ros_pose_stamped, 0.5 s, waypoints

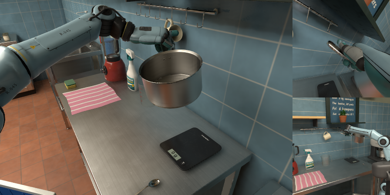R 604 539 382, 42 23 -88, 89 8 45, 0, tips 75 116 93, 26 50 91, 6 48 73, -14 51 74, -34 60 92. Camera 700 -144 623, -23 83 -51, 97 24 -4
pose: {position: {x: 0.6044, y: 0.5391, z: 0.3825}, orientation: {x: 0.635, y: 0.731, z: 0.234, w: 0.087}}
gripper: {position: 0.0000}
thumb: {thumb_x: 0.0746, thumb_y: 0.1159, thumb_z: 0.0929}
index: {index_x: 0.0257, index_y: 0.0499, index_z: 0.0911}
middle: {middle_x: 0.0061, middle_y: 0.0485, middle_z: 0.0725}
ring: {ring_x: -0.0145, ring_y: 0.0513, ring_z: 0.0736}
little: {little_x: -0.0343, little_y: 0.0598, little_z: 0.0924}

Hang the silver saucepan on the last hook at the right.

pose: {position: {x: 0.6814, y: 0.5810, z: 0.4081}, orientation: {x: 0.779, y: 0.538, z: 0.303, w: 0.109}}
thumb: {thumb_x: 0.0765, thumb_y: 0.1137, thumb_z: 0.0945}
index: {index_x: 0.0257, index_y: 0.0477, index_z: 0.0867}
middle: {middle_x: 0.0061, middle_y: 0.0495, middle_z: 0.0700}
ring: {ring_x: -0.0145, ring_y: 0.0509, ring_z: 0.0707}
little: {little_x: -0.0344, little_y: 0.0580, little_z: 0.0910}
